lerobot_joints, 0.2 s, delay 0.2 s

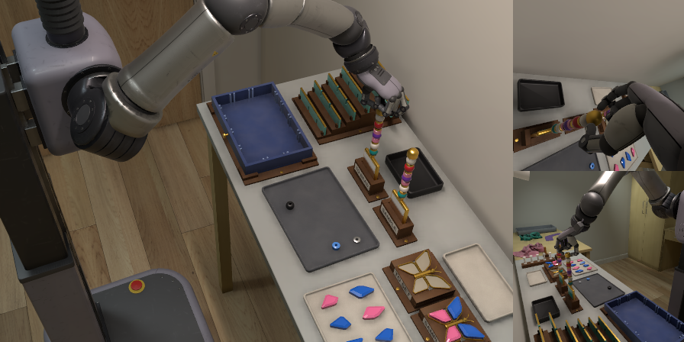R joints 136 5 17 87 114 53 -75, 586 -170 212, 0 0 -100, 57 -82 0, 15, tips 14 19 90, 14 58 92, 6 36 58, -8 34 51. Torso joints 812. Base. Camera -2 -937 1088, 26 61 -75, 92 -39 0
{"j1.pos": 135.6, "j2.pos": 5.1, "j3.pos": 16.8, "j4.pos": 86.7, "j5.pos": 113.5, "j6.pos": 53.3, "j7.pos": -74.7, "grip.pos": 19, "thumb_x.pos": 14.3, "thumb_y.pos": 19.3, "thumb_z.pos": 90.4, "index_x.pos": 14.3, "index_y.pos": 58.2, "index_z.pos": 91.8, "middle_x.pos": 5.7, "middle_y.pos": 36.3, "middle_z.pos": 57.6, "ring_x.pos": -8.4, "ring_y.pos": 34.0, "ring_z.pos": 51.0, "t1.pos": 812.0, "forward.pos": 0.0, "left.pos": 0.0, "turn_left.pos": 0.0}

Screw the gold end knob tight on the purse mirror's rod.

{"j1.pos": 140.4, "j2.pos": 14.2, "j3.pos": 16.1, "j4.pos": 96.9, "j5.pos": 100.2, "j6.pos": 34.1, "j7.pos": -92.8, "grip.pos": 9, "thumb_x.pos": 14.2, "thumb_y.pos": 24.2, "thumb_z.pos": 90.4, "index_x.pos": 14.3, "index_y.pos": 53.2, "index_z.pos": 91.8, "middle_x.pos": 5.7, "middle_y.pos": 36.3, "middle_z.pos": 62.0, "ring_x.pos": -8.5, "ring_y.pos": 33.6, "ring_z.pos": 55.4, "t1.pos": 811.6, "forward.pos": -0.2, "left.pos": 0.0, "turn_left.pos": 0.0}
